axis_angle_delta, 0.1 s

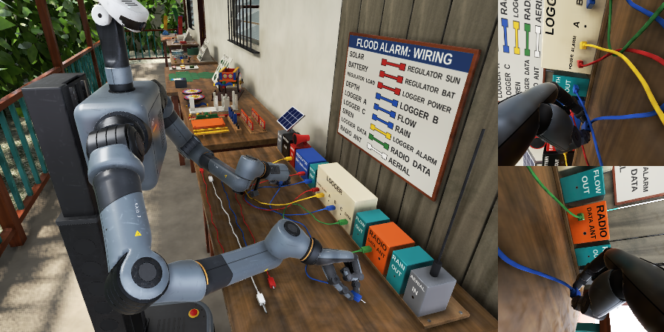R 604 -365 866, 36 -57 -74, 92 35 18, 2, tips 15 34 123, 25 59 125, 6 45 63, -14 42 57. L 538 182 869, 19 66 -73, -98 8 -19, 2, tips 15 -34 123, 25 -59 125, 6 -45 63, -14 -43 57. Base. Camera 289 -891 1499, 10 89 -45, 99 -12 -1

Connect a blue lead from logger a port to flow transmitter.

right position: 0.4 1.8 0.2; rotation: 0.00 0.00 1.00 9.3; gripper: 0.0; thumb: 0.4 1.7 -0.5; index: -0.1 -1.7 -0.6; middle: 0.0 0.0 0.0; ring: 0.0 0.0 0.0
left position: 0.2 -2.2 0.4; rotation: -0.07 -0.04 -1.00 8.3; gripper: 0.1; thumb: 0.3 -0.8 -0.2; index: -0.1 0.9 -0.3; middle: 0.0 0.0 0.0; ring: 0.0 0.0 0.1
base: 0.0 0.0 0.0
